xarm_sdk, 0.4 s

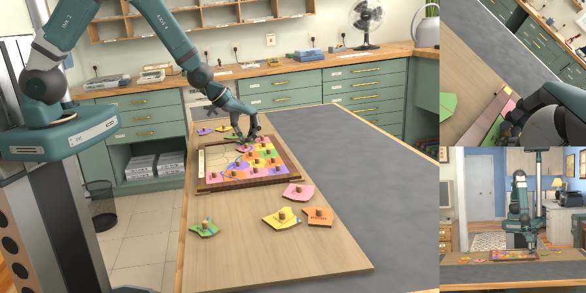R 523 255 39, -1 2 -100, 91 42 0, 5, tips 14 37 124, 24 57 125, 7 56 125. Camera 814 -698 377, -35 87 -34, 94 33 -12
arm.set_servo_cartesian([523.0, 254.7, 38.9, -179.9, -1.5, 115.0])
arm.set_gripper_position(43)
arm.move_thumb(14.4, 36.7, 124.0)
arm.move_index(23.8, 57.0, 125.4)
arm.move_middle(6.6, 56.2, 124.9)

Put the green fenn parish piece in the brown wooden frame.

arm.set_servo_cartesian([525.0, 256.8, 38.5, -179.8, -1.7, 115.1])
arm.set_gripper_position(0)
arm.move_thumb(14.3, 39.8, 123.0)
arm.move_index(23.3, 55.0, 124.8)
arm.move_middle(6.5, 55.5, 124.7)
